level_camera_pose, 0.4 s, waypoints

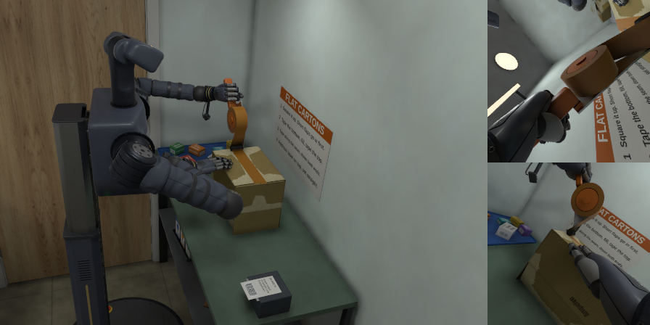R -57 977 1544, 33 90 29, 68 -44 59, 30, tips 56 104 74, 27 143 97, 4 154 102, -18 145 97, -40 122 85. L 62 721 1807, 100 -9 3, 0 38 93, 0, tips 15 -60 105, 20 -40 78, 4 -34 76, -6 -27 73, -18 -28 73. Base. Camera 1153, 4 50 87, 100 -8 0
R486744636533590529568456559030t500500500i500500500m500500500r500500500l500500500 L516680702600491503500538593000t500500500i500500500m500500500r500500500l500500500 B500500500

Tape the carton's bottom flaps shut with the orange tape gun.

R486747636529592527569460561014t501500500i498495505m505491509r500496504l500501501 L511684715598483507504559581000t498480481i500503493m501502495r500499496l502500498
